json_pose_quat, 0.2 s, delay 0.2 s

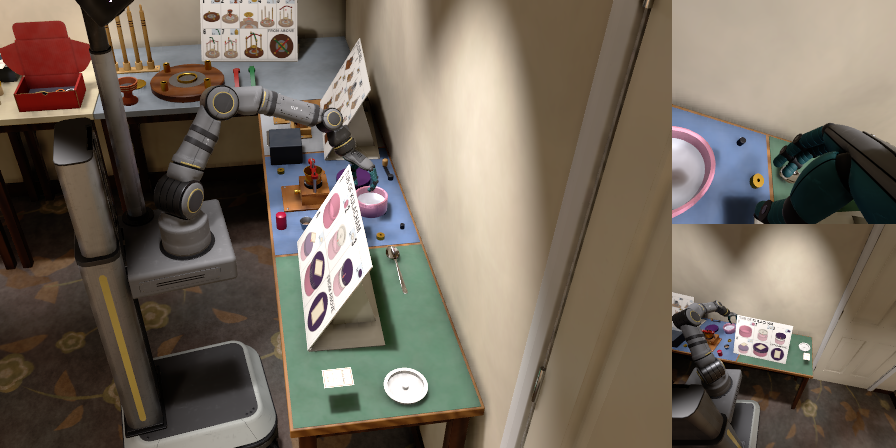R 582 42 147, 0 -1 -100, 69 -73 1, 36, tips 12 15 105, 20 64 106, 5 63 106. Base. Camera 28 -1488 1275, 23 75 -62, 96 -29 0
{"arm": {"position": [0.582, 0.042, 0.147], "rotation": [0.006, 0.929, 0.370, -0.003], "gripper": 0.036, "thumb": [0.012, 0.015, 0.105], "index": [0.020, 0.064, 0.106], "middle": [0.005, 0.063, 0.106]}, "base": [0.000, 0.000, 0.000]}

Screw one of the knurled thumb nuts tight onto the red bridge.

{"arm": {"position": [0.611, -0.025, 0.079], "rotation": [-0.001, 0.977, 0.214, -0.002], "thumb": [0.013, 0.015, 0.105], "middle": [0.005, 0.064, 0.106]}}
